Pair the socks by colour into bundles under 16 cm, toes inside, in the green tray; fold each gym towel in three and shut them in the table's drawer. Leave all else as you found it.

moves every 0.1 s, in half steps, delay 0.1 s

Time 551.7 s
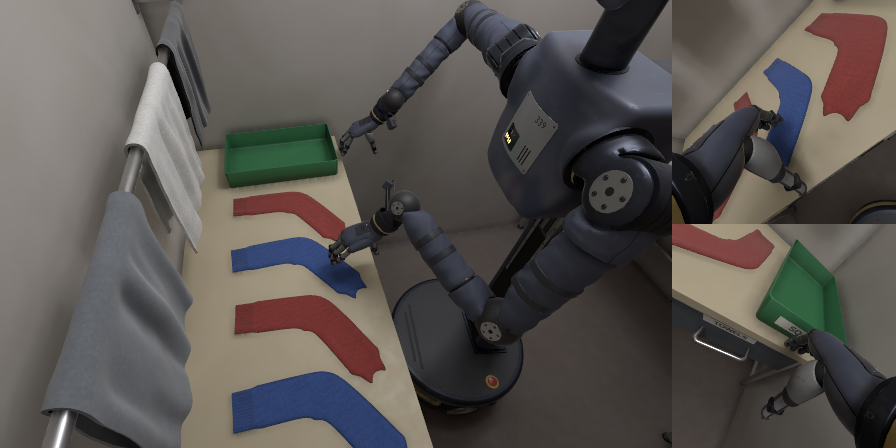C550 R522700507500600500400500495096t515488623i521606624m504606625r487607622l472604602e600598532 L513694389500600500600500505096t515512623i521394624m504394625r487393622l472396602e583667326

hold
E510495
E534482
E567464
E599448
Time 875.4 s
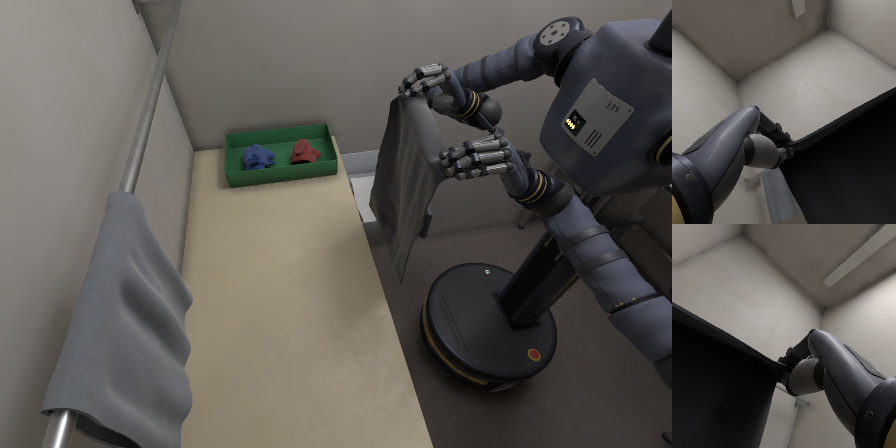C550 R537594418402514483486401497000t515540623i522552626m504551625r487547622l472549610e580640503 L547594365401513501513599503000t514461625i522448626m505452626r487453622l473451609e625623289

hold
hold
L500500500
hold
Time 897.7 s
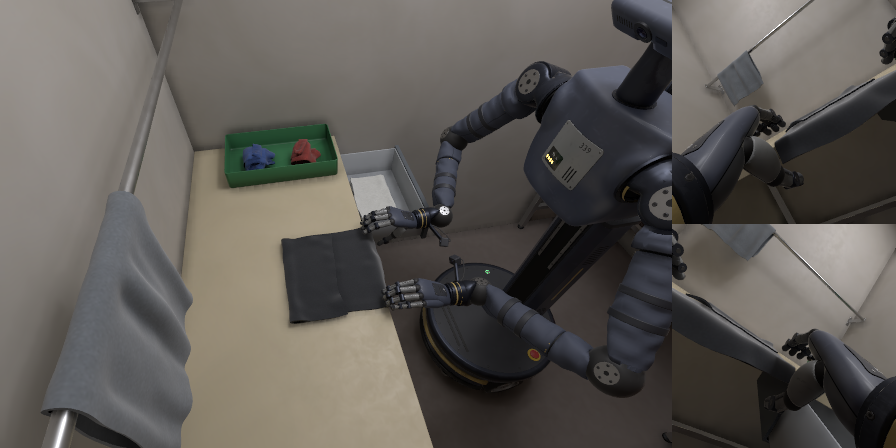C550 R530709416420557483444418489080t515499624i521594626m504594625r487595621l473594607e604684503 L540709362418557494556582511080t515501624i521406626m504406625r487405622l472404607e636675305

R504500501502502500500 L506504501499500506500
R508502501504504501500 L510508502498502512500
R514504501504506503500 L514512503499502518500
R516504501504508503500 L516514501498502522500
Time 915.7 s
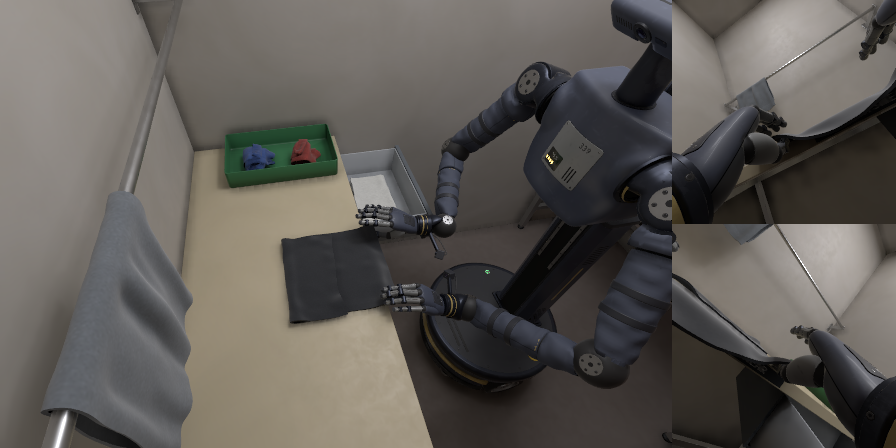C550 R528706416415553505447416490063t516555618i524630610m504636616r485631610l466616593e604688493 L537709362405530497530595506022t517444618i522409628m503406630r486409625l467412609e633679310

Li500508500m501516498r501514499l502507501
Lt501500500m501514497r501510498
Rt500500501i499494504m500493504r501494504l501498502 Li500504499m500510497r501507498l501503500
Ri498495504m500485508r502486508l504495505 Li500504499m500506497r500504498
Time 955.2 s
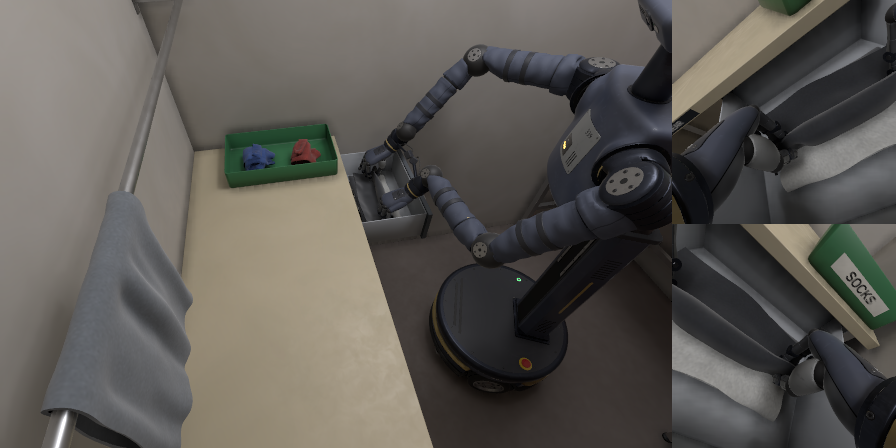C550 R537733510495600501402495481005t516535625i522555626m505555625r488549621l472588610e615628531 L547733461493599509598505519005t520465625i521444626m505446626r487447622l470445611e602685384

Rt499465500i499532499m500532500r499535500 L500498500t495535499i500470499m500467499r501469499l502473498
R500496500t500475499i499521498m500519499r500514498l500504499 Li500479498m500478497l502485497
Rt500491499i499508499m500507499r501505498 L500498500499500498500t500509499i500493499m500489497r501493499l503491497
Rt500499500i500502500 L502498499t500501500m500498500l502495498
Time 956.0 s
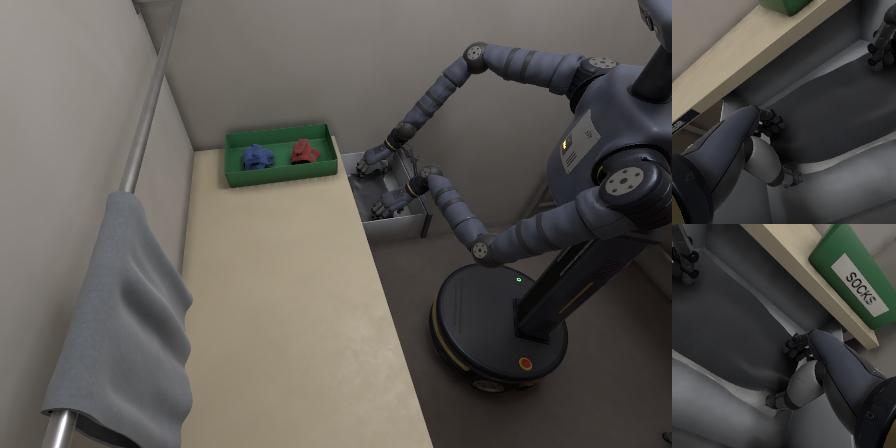C550 R538732510496600501402497481073t515503625i521591626m504590625r488591622l472591608e614626531 L547732461494599509598504519074t515498624i521409626m504408625r488409622l472407608e602685384

L502496501501500498500
R500498500
R500496500499500498500 L500498500
hold
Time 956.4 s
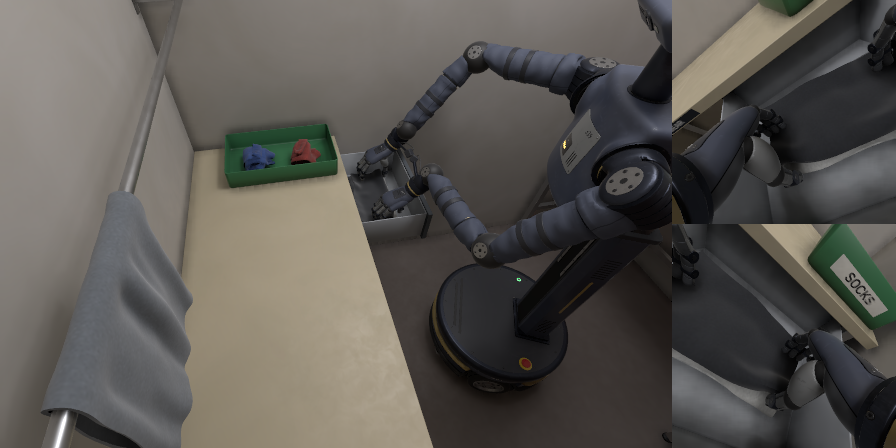C550 R538732510497600501402497481073t515503625i521591626m504590625r488591622l472591608e614626531 L547732461495599510598503519074t515498624i521409626m504409625r487409622l472407608e602685384

R502498499 L502498499
L502496499499500498500
R502498501
R502496499501500498500 L501496502
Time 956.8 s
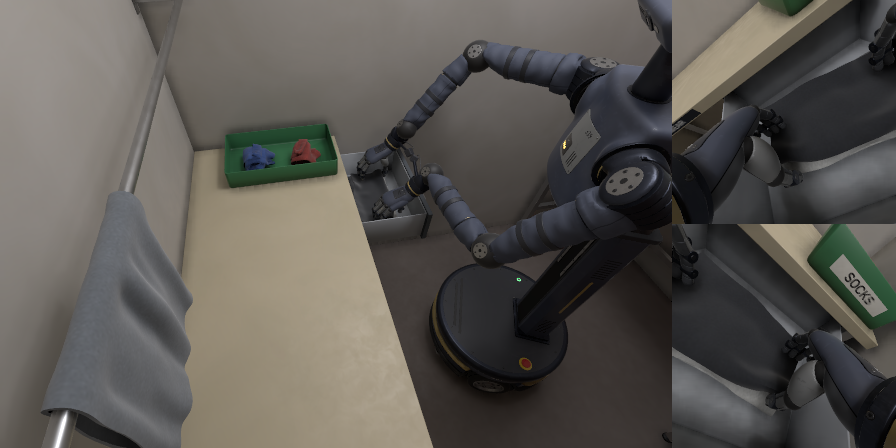C550 R538731510497600501402497481073t515503625i521591626m504591625r488591622l472591608e614625530 L548731461496599510598502519074t515498624i521409626m504409625r487409622l472407608e602685384

R500494500 L502496501
R499492498500500500500 L502492499
R502486499499500502500 L502486499501500502500
R502480501 L502480499
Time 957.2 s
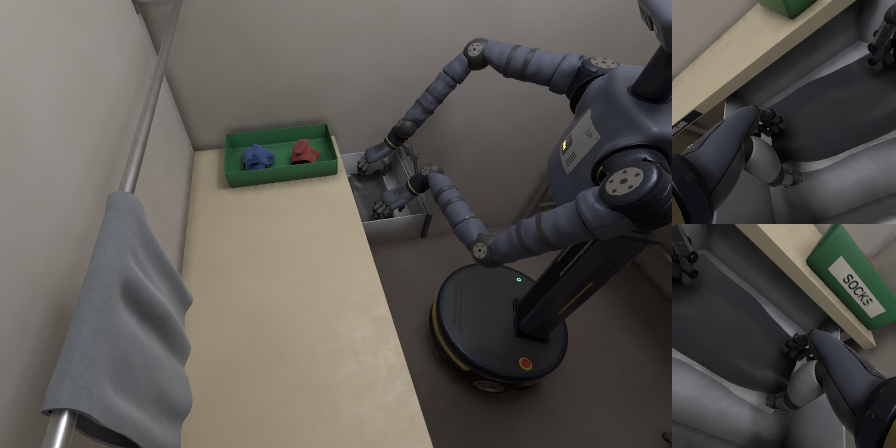C550 R538730510498600501402498481073t515503625i521591626m504591625r488591622l472591608e613623530 L548730461496599510598502519074t515498624i521409626m504409625r487409622l472407608e602685384

R502474501501500502500 L502474499499500502500
R504472499501500502500 L502472499
R502472499499500502500 L502474501499500502500
R502476501499500502500 L502478501
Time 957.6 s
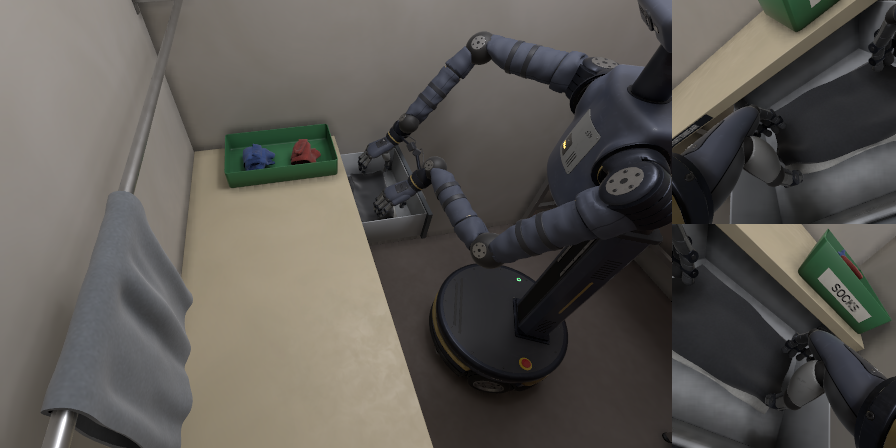C550 R539724510496600501402496481073t515503625i521591626m504591625r488591622l472591608e615619533 L548724461494599509598504519074t515498624i521409626m504409625r487409622l472407608e601685384

R502484501 L502484499501500502500
R500492500501500502500 L500490500
R500496500
L500498500
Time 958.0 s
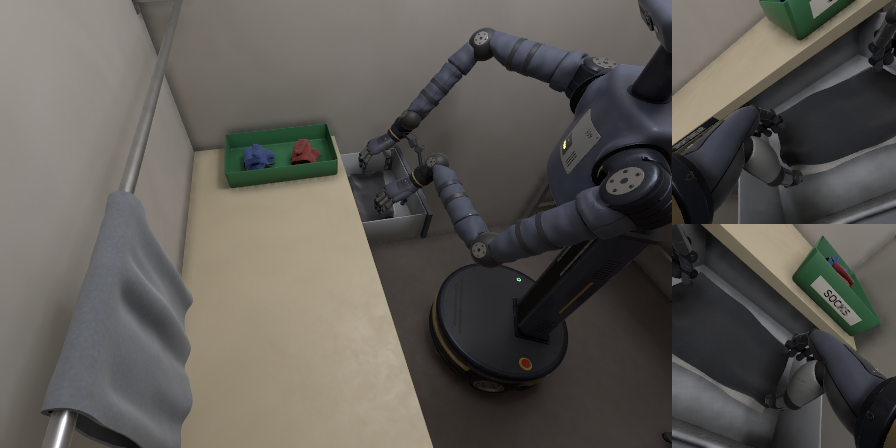C550 R539721510494600501402494481073t515503625i521591626m504591625r488591622l472591608e617617535 L549721461493599509598505519074t515498624i521409626m504409625r487409622l472407608e601684384

hold
hold
R500498500
R499490498e497488497 L500492500e496488499
R499476498e497474497 L500478500e496474499
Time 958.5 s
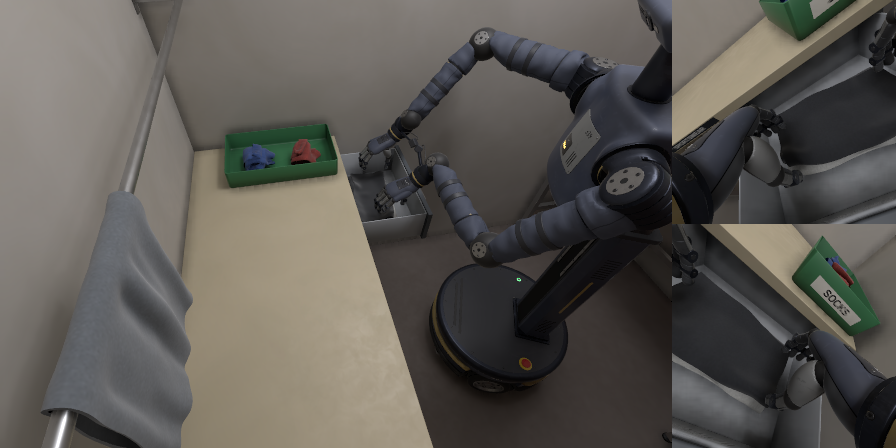C550 R539721510494600501402495481073t515503625i521591626m504591625r488591622l472591608e617617535 L549721461493599509598505519074t515498624i521409626m504409625r487409622l472407608e601684384

R500462500e499462498 L500462500e498462501
R502452499e500452500 L502452499e498458501
R500450500e500450500 L502448499e498458501
R500454500e500454500 L499454498e498460501
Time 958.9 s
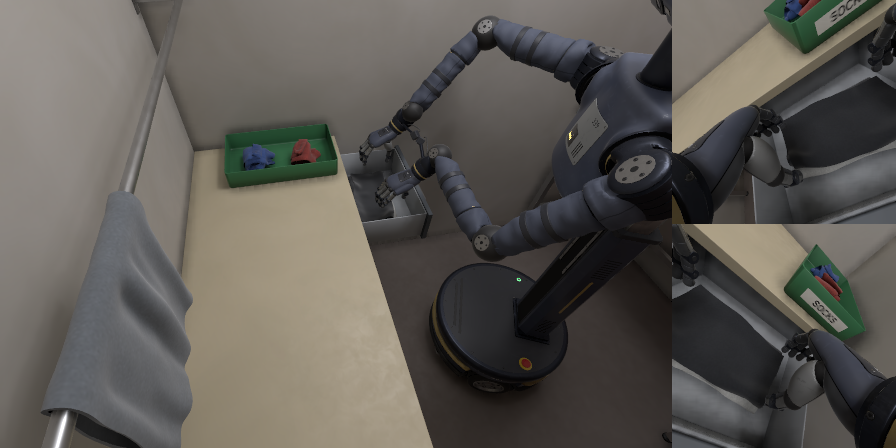C550 R539711510494600501402494481073t515503625i521591626m504591625r488591622l472591608e617609535 L549712461493599509598505519074t515498624i521409626m504409625r487409622l472407608e600677384

R500460500e500460500 L498460501e500460500
R500462500e500462500 L500462500e501460502
R500460500e500460500 L502460499e500460500
R500460500e500460500 L502460499e500460500
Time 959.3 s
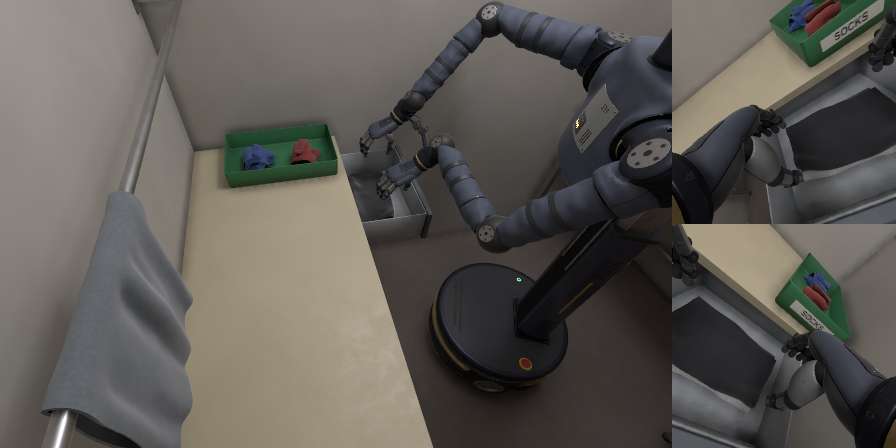C550 R539702510494600501402495481073t515503625i521591626m504591625r488591622l472591608e617599535 L549702461493599509598505519074t515498624i521409626m504409625r487409622l472407608e600668384

R500466500e500466500 L500466500e501460502
R500478500e500478500 L500478500e502464501
Re500490500
hold
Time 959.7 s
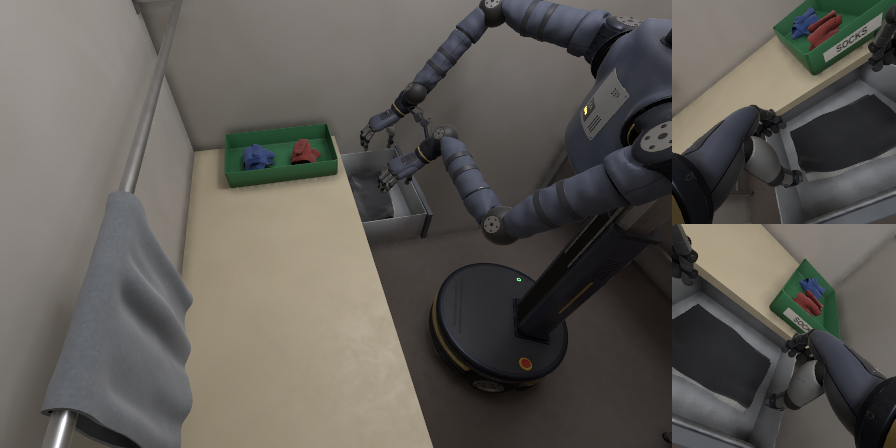C550 R539696510494600501402495481073t515503625i521591626m504591625r488591622l472591608e617592534 L549696461493599509598505519074t515498624i521409626m504409625r487409622l472407608e600659384

hold
L498496501
hold
R501496498t500495500i500505500m500505500r500505500l500506498 Lt500505500i500495500m500495500r500495500l500496498
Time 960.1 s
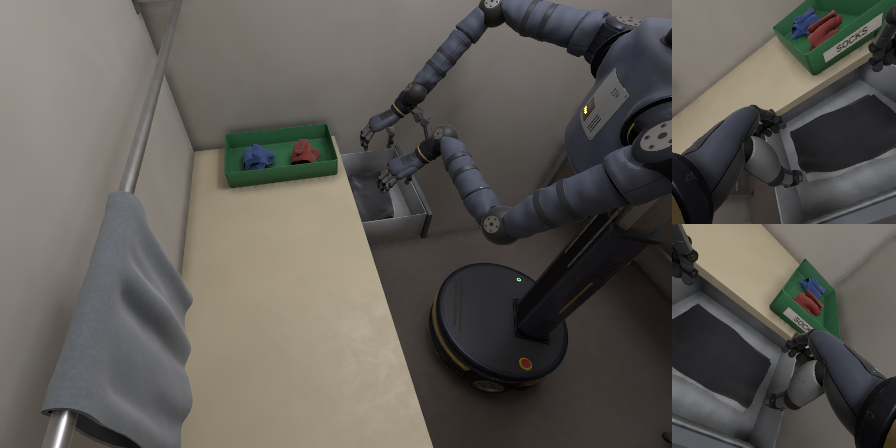C550 R539696510494600501402495481073t515503625i521591626m504591625r488591622l472591608e617592534 L548696461493599509598505519074t515498624i521409626m504409625r487409622l472407608e600659384

R498494494499500504500 L499496496499500504500
R497490490500500508500m500504500 L493490491501500510500l500497499
R498486484502500514500 L489482484500500516500l500501501
R495478474500500521500 L485476477502502520500l501500500
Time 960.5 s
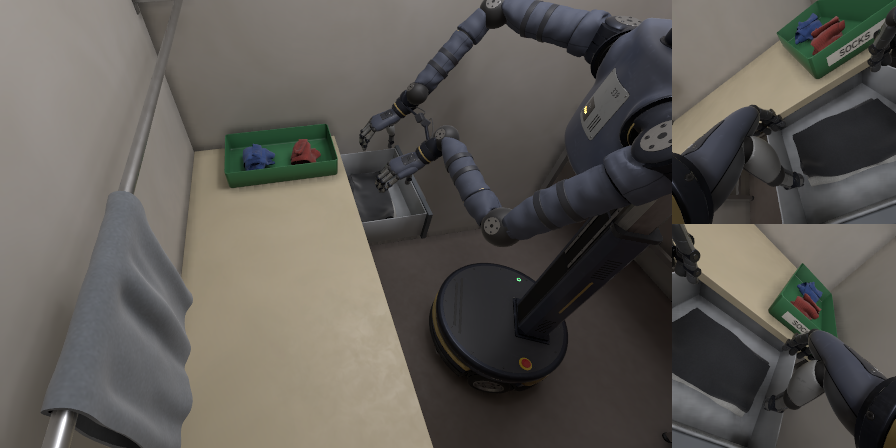C550 R538694509490599501402490481082t515498625i521595626m504595625r487596622l472597606e619594536 L547694460488599510598510519083t515502624i521404626m504404625r487404622l472403606e600659383

R494472471501500527500 L480472472501502525500l500499500
R493468469502502529500 L479470470502500529500
R491466467500502531500 L479468469502500531500
R493468467500500531500 L478468467502502531500
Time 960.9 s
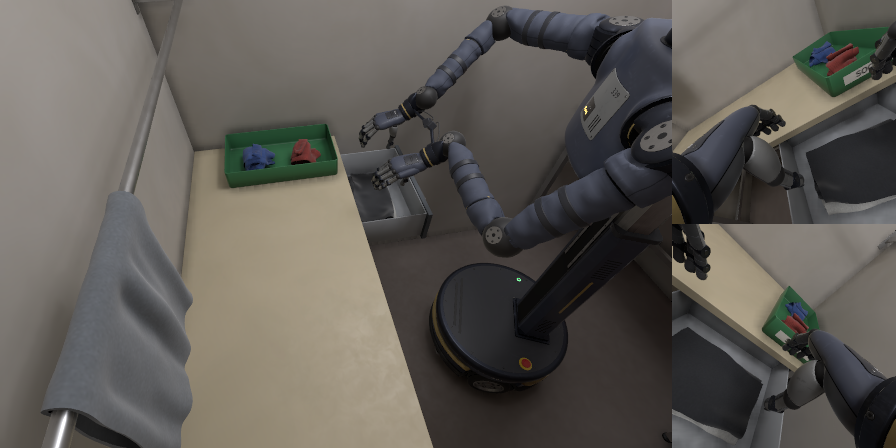C550 R536688502470596502406471481083t515498625i521595626m504596625r488596622l472597606e629605543 L542688454468594511594530518083t515503624i521404626m504404625r487404622l472403606e599660375

R495468466500500531500 L479470469502502531500
R494468464500500531500 L479470469502502531500e489492460
R494470464500500531500 L479470469502502529500
R494472462500500531500 L478468467502500529500
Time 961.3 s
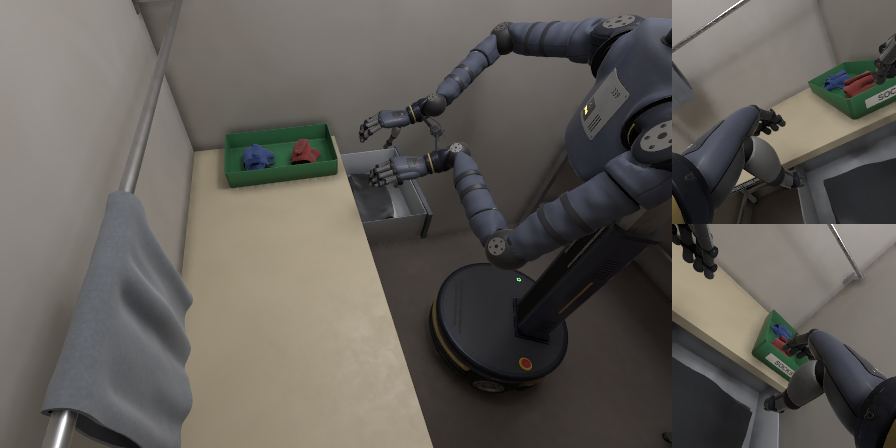C550 R534680495449586503415450481083t515498625i521595626m504596625r488596622l472597606e636617544 L537680447447584513585550517083t515503624i521404626m504404625r487404622l472403606e597659366

R496472462502502529500 L480470466502500531500
R497470461502502529500 L481470468502502531500
R497470461500500531500e501534483 L481470468502502531500
R497472461500500531500 L480470466500500531500
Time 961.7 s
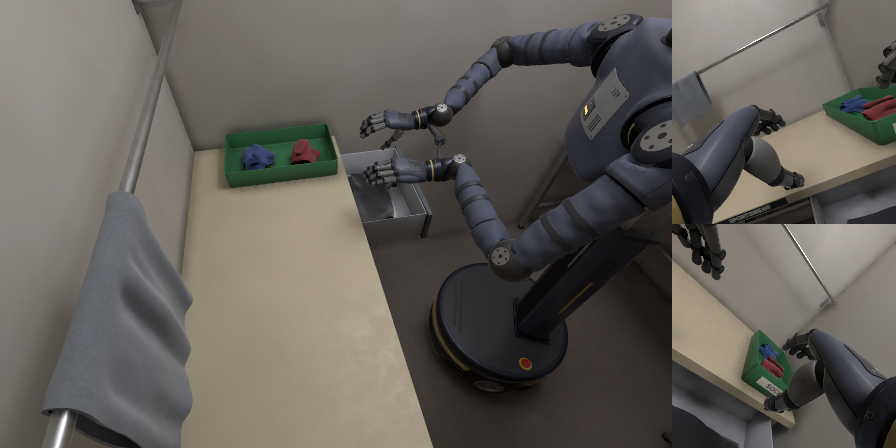C550 R532673487431572505429433481083t515498625i521595626m504596625r488596622l472597606e639626541 L531673439430570514571568517083t515503624i521404626m504404625r487404622l472403606e596658358

R497472461500500531500 L480470466500500529500
R497470461500500529500 L480470466502502529500e490486465
R500470463502500529500 L480470466502502531500e489484468
R499470461502500531500 L480470464502502531500
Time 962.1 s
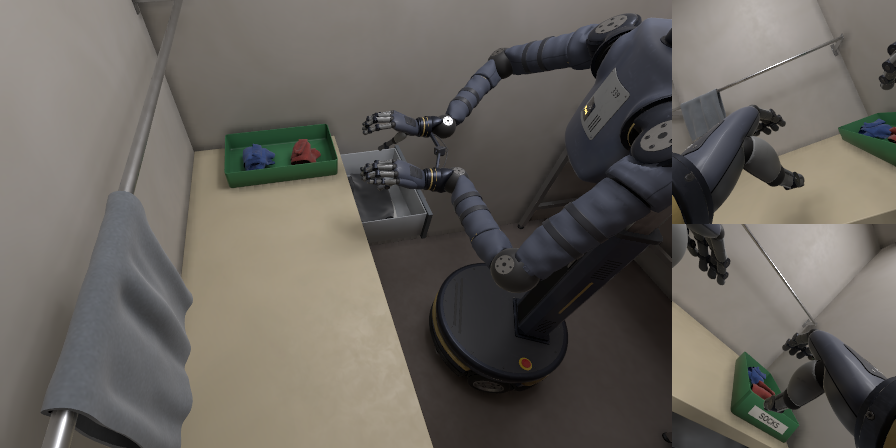C550 R531665478416554505446418481083t515498625i521595626m504596625r488596622l472597606e638633537 L527665432416552516554582518083t515503624i521404626m504404625r487404622l472403606e595656350

R499472461500500531500 L482470464502502531500
R500470463500502531500 L482470466502502531500
R499470461502502529500 L482470466502500531500
R499470461502500529500e474514468 L480470464502500529500
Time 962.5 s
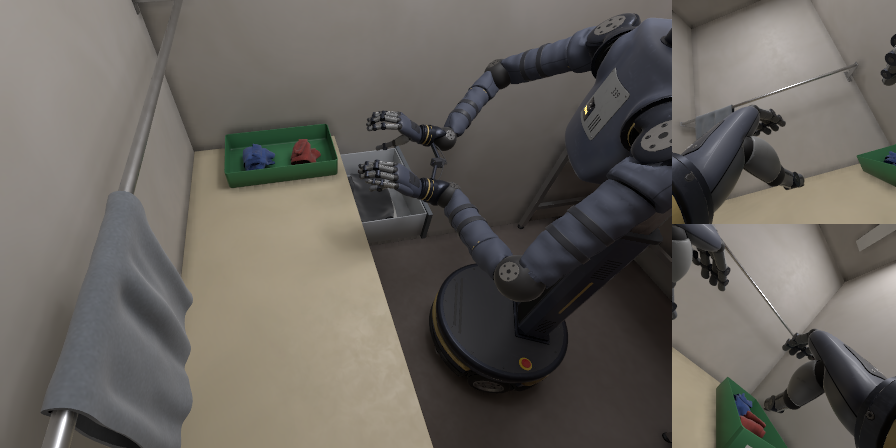C550 R531658470406533506466408481083t515498625i521595626m504596625r488596622l472597606e636639530 L522658424406530517533593518083t515503624i521404626m504404625r487404622l472403606e594653343

R499470461502500531500 L482470466502502529500
R499470459502500531500 L482470464502502531500
R499472459500500529500 L481470462502500531500
R499470461500502529500 L481468462502500531500
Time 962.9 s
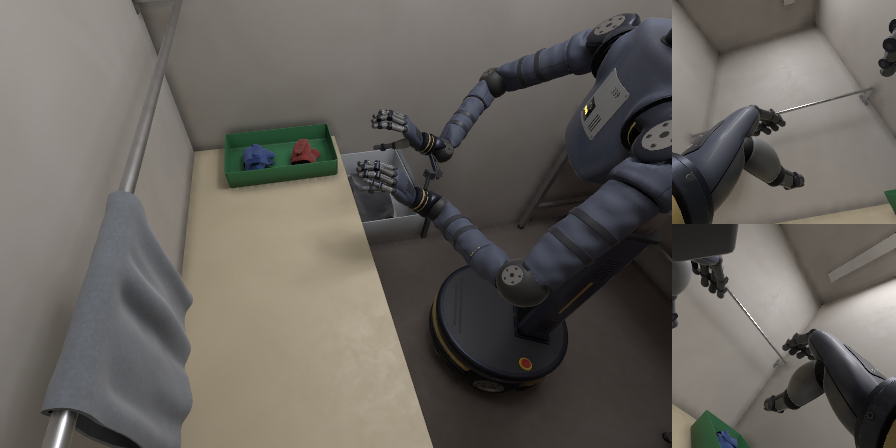C550 R530650461401511506488403479083t515498625i521595626m504596625r488596622l472597606e631643523 L518650416402508519511597519083t515503624i521404626m504404625r487404622l472403606e593650339

R501470460502502529500 L482468464502502531500
R501470458502500531500 L482470464502502529500e483480492
R501468458500500531500 L482470464502502529500
R501468458500500529500 L481470462502500531500
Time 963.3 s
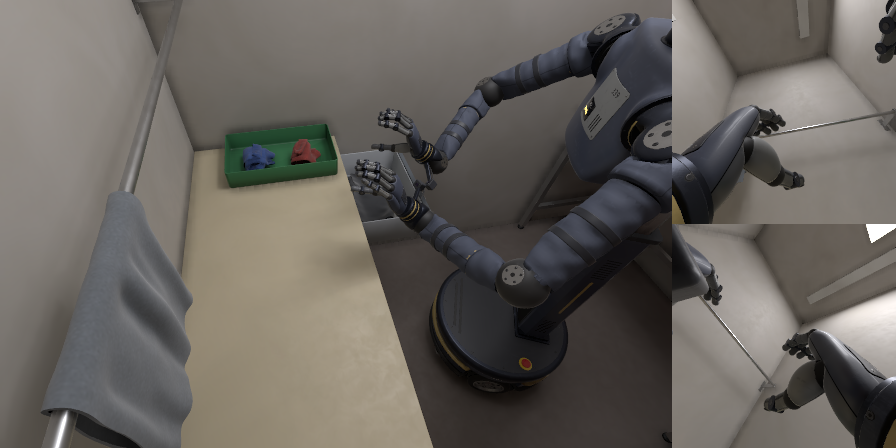C550 R531642452401487507511403479083t515498625i521595626m504596625r488596622l472597606e625646513 L514642408403485520489597521083t515503624i521404626m504404625r487404622l472403606e590646336

R501470458502502529500 L481468462502500531500
R501470458502502529500 L483468463502502529500
R502472462501500527500 L485472467501502527500
R502476468502500520500 L486478473502500522500
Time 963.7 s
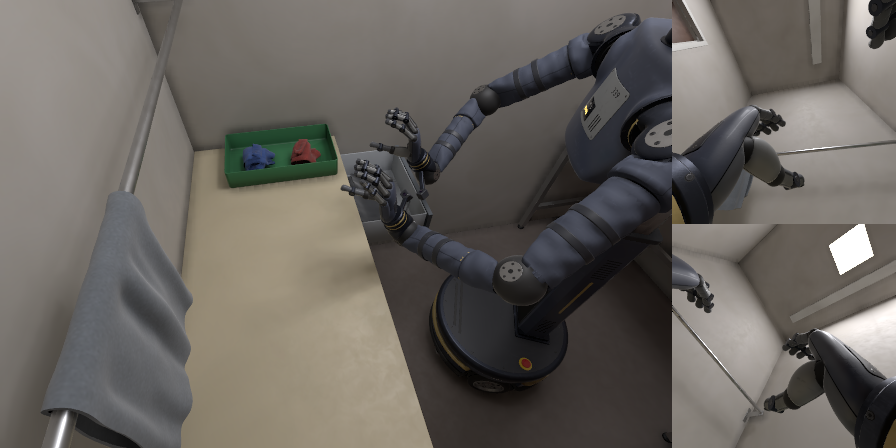C550 R531635442406466507532408478083t515498625i521595626m504596625r488596622l472597606e619646502 L510635399409463521468592522083t515503624i521404626m504404625r487404622l472403606e587643336

R501484481500500515500 L491484482502500514500
R501490489500500508500 L495490491500500508500
L499496496
hold
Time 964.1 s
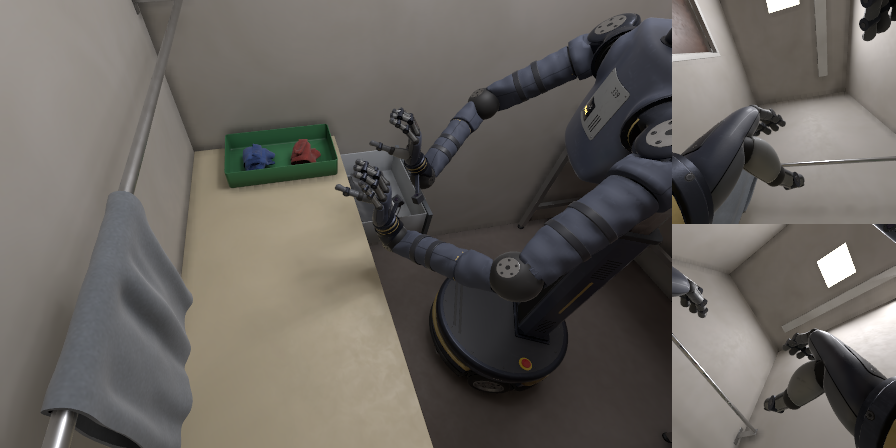C550 R531631438410457507541412477083t515498625i521595626m504596625r488596622l472597606e615646496 L508631396414454520459588523083t515503624i521404626m504404625r487404622l472403606e585641337

hold
B501500502
B506500511
R500500500 B513500525
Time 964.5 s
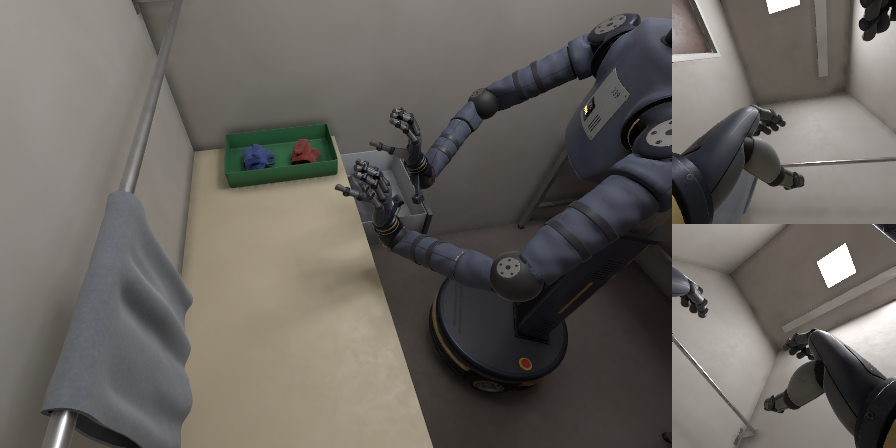C550 R531631438410457507541412477083t515498625i521595626m504596625r488596622l472597606e615646496 L508631395413454520458588523083t515503624i521404626m504404625r487404622l472403606e585641337

R497502497 L497502497 B521501539
L495504495 B528501552
R495502495 L495504495 B534502561
B537502568
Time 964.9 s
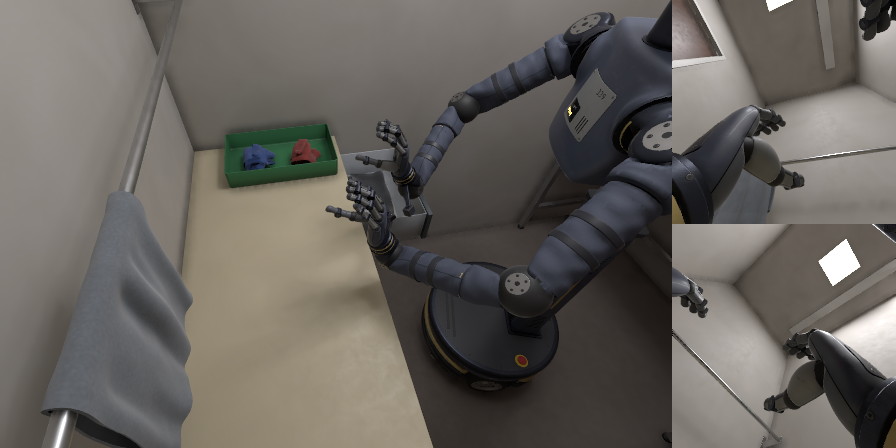C550 R520631421410457495543412483083t515498625i521595626m504596625r488596622l472597606e598646490 L502631375411454508456588517083t515503624i521404626m504404625r487404622l472403606e586641329

L502500498 B539503570
B538503569
B536502564
B532502556
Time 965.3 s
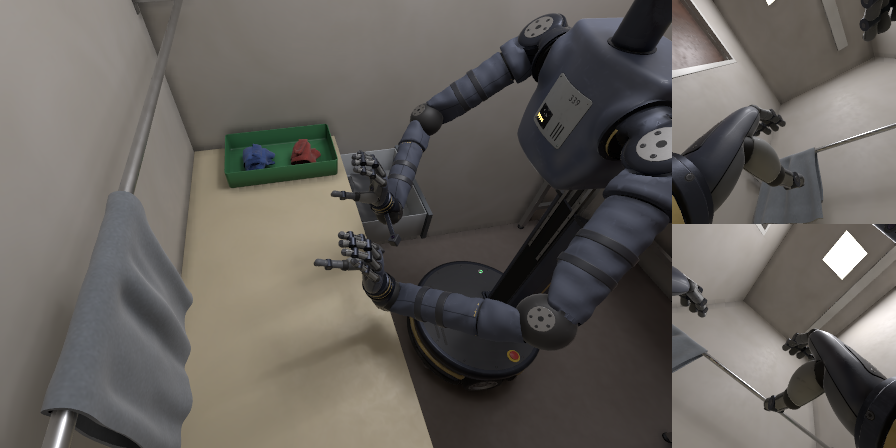C550 R505631389413457476546411493083t515498625i521595626m504596625r488596622l472597606e567646474 L498632341412454489454588507083t515503624i521404626m504404625r487404622l472403606e590641315

L502498502 B526501548
L502498502 B519501534
B511501519
R503498505 L503496505 B506500508
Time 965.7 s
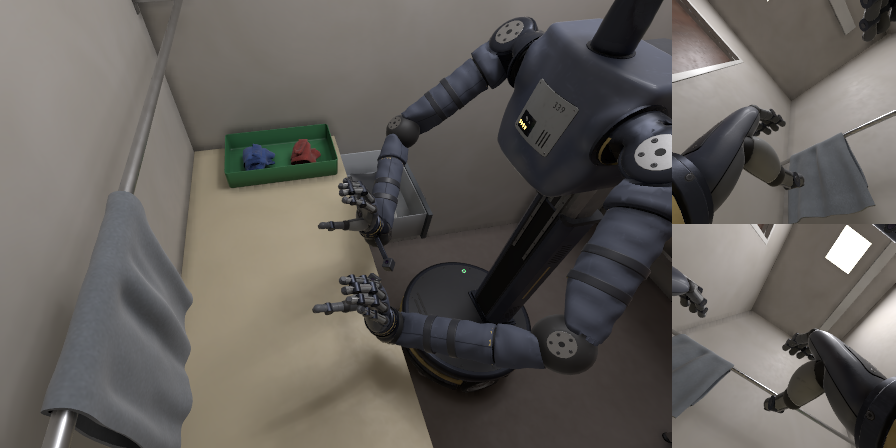C550 R500632369417457465546411499083t515498625i521595626m504596625r488596622l472597606e548646460 L499632320414454478453588501083t515503624i521404626m504404625r487404622l472403606e594641305

R503498507 L501496506 B510500505
B522501511
B536501518
B547501521
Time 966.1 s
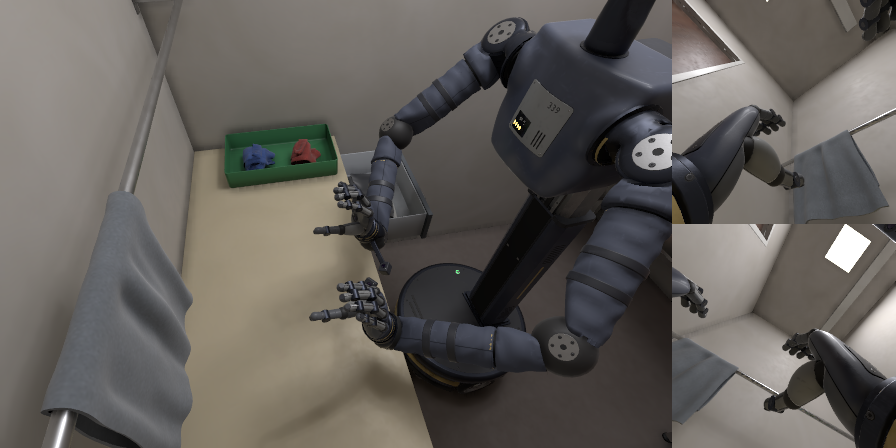C550 R496631364418456462547412500083t515498625i521595626m504596625r488596622l472597606e541646456 L497630316415454475452588499083t515503624i521404626m504404625r487404622l472403606e592641303

L491506494 B554501525
B558502530
L504498501 B560502532
R505498497 B559502529
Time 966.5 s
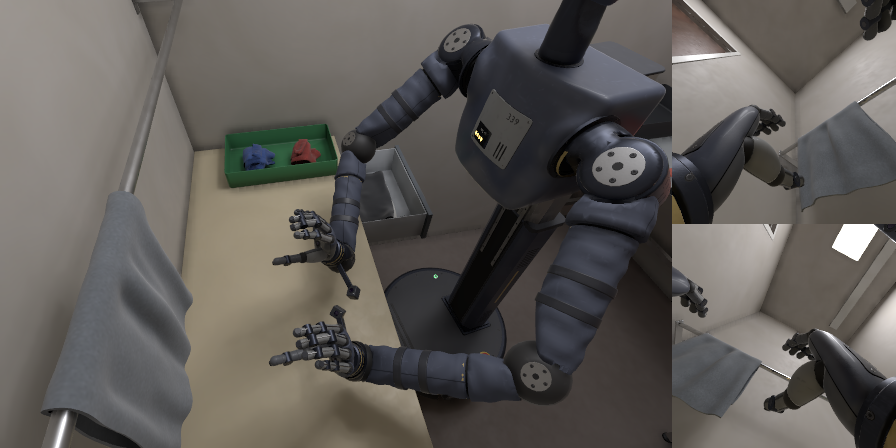C550 R476631345422457455546411504083t515498625i521595626m504596625r488596622l472597606e516646442 L481631297417454468453588495083t515503624i521404626m504404625r487404622l472403606e579641294

B555502527
R500500500 B547501523
B536501517
R506496507 L506494507 B524501512
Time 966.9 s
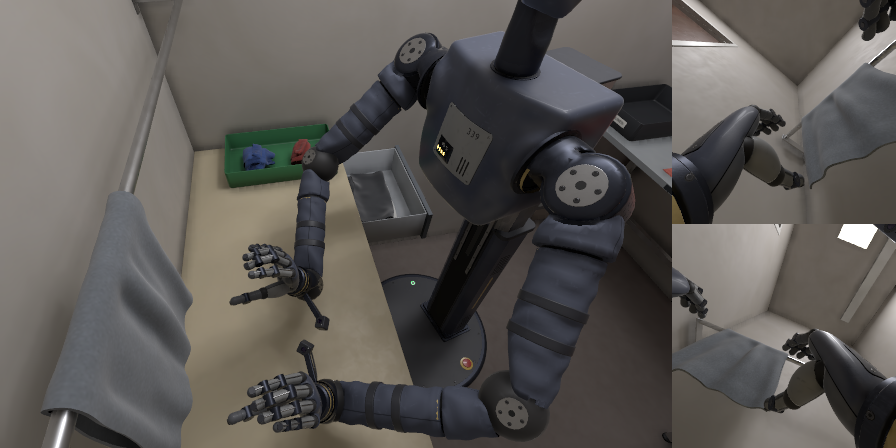C550 R459632326425457449546411508083t515498625i521595626m504596625r488596622l472597606e491646425 L468632278420455461454588492083t515503624i521404626m504404625r487404622l472403606e567641283

B511500505
hold
hold
hold
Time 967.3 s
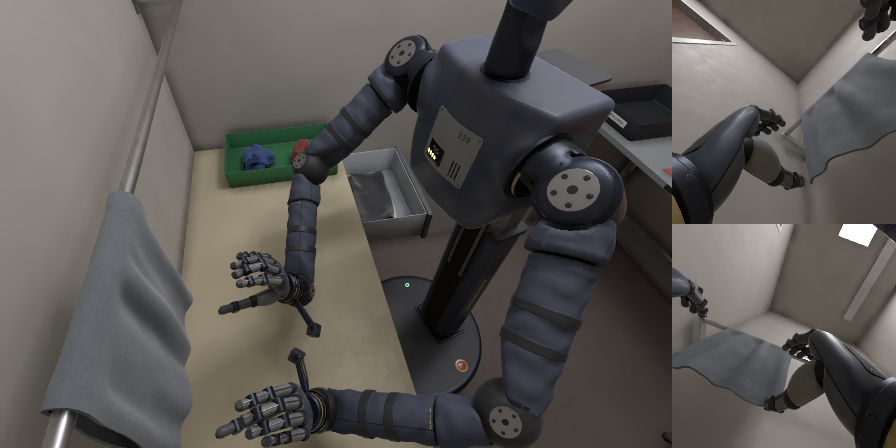C550 R457631323426457448546412508083t515498625i521595626m504596625r488596622l472597606e485646421 L466631276420454460454588491083t515503624i521404626m504404625r487404622l472403606e563641280

hold
hold
hold
hold
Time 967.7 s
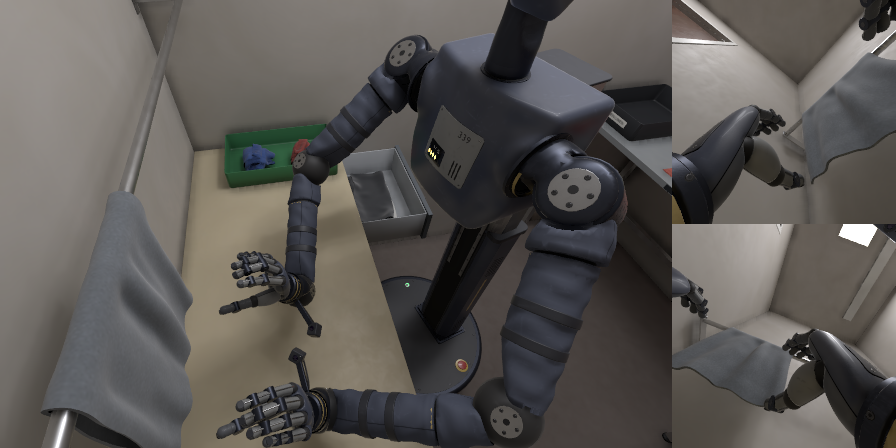C550 R457632323426457448546411508083t515498625i521595626m504596625r488596622l472597606e485646421 L466632275420454460454588491083t515503624i521404626m504404625r487404622l472403606e563641280

hold
hold
R496500498 L496500498
R491498496499500502500 L492498499499500502500
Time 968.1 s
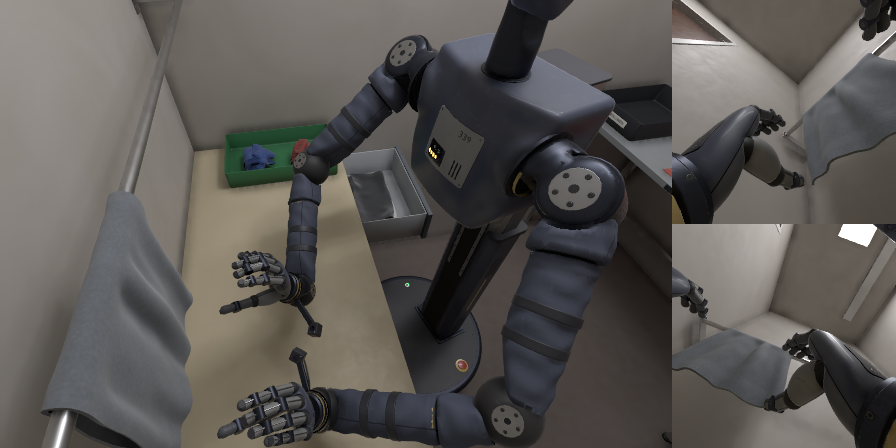C550 R457631323426457448546411508083t515498625i521595626m504596625r488596622l472597606e485646421 L467631275420454460454588491083t515503624i521404626m504404625r487404622l472403606e563641280

R484496493 L484498497
R475496491500500504500 L477496496500500504500
R470496489499500506500 L469496495500500504500
R466496487498500505500 L465496495500500504500
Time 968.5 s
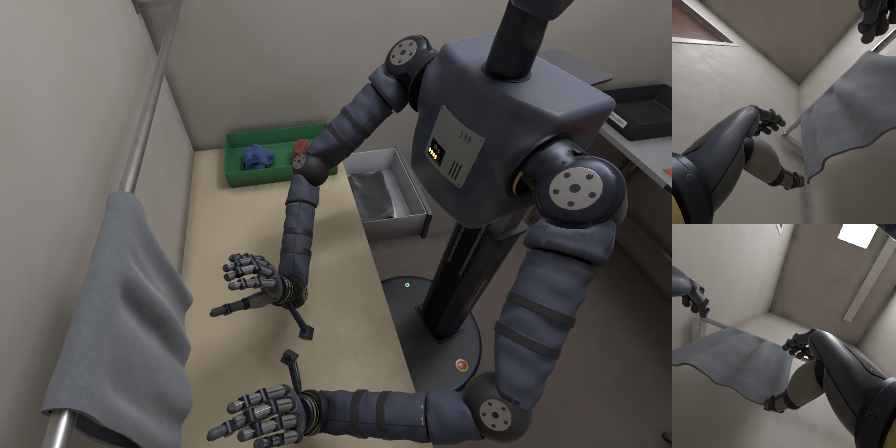C550 R453631321428455448548413509083t515498625i521595626m504596625r488596622l472597606e485644418 L463631274422452460451587491083t515503624i521404626m504404625r487404622l472403606e559642282

R463498490498500504500 L466496493500500504500
R462496492500500504500 L466496493498498504500
R463496494 L466498493498498504500
R466498493499500502500 L465496495
